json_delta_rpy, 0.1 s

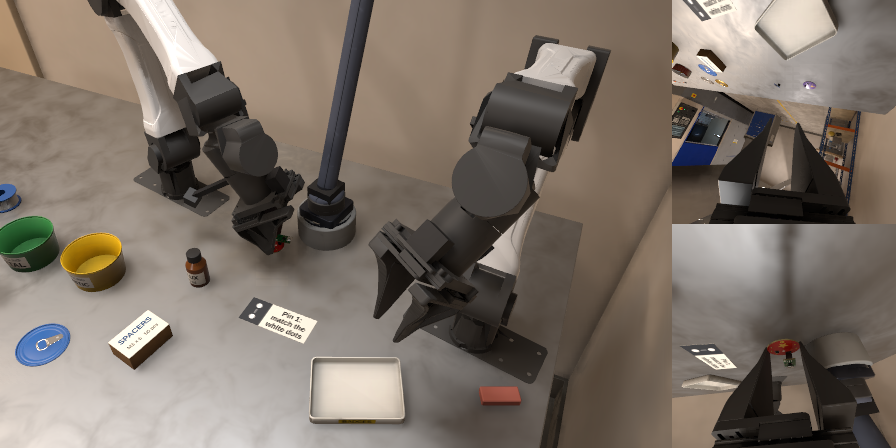R 99 -43 32, -20 46 -86, -92 -39 0, 39. L 234 253 178, 65 -36 -67, 35 92 -16, 31. Camera 561 405 641, -61 -42 -67, -56 83 0

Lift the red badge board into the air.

{"right": {"position": {"x": 8.2, "y": 2.3, "z": 23.2}, "rotation": {"roll": 5.1, "pitch": 1.5, "yaw": -2.6}, "grip": 0.38}, "left": {"position": {"x": -4.0, "y": -22.4, "z": 6.4}, "rotation": {"roll": -3.1, "pitch": -6.2, "yaw": -6.9}}}
